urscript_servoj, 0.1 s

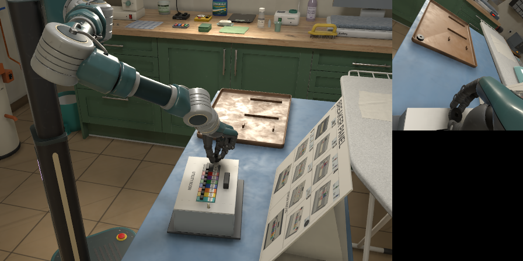R joints 80 118 -112 113 -65 31 128, 281 -459 96, 0 1 -100, 91 41 0, 18, tips 14 32 124, 24 63 125, 6 65 126, -10 43 55, -22 42 51. Torso joints 797. Base. Camera -200 -1265 695, 40 78 -48, 88 -47 -1
servoj([1.3925, 2.0586, -1.9486, 1.9750, -1.1301, 0.5350, 2.2308])
rq_move(208)
set_thumb([0.014, 0.032, 0.124])
set_index([0.024, 0.063, 0.125])
set_middle([0.006, 0.065, 0.126])
set_ring([-0.010, 0.043, 0.055])
set_little([-0.022, 0.042, 0.051])
set_torso([0.797])
set_base([0.000, 0.000, 0.0000])

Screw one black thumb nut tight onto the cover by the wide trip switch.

servoj([1.4573, 2.0464, -1.9513, 1.9264, -1.0543, 0.6823, 2.0411])
rq_move(204)
set_thumb([0.014, 0.030, 0.124])
set_index([0.024, 0.064, 0.125])
set_middle([0.007, 0.065, 0.126])
set_little([-0.021, 0.041, 0.051])
set_base([0.000, 0.000, -0.0002])
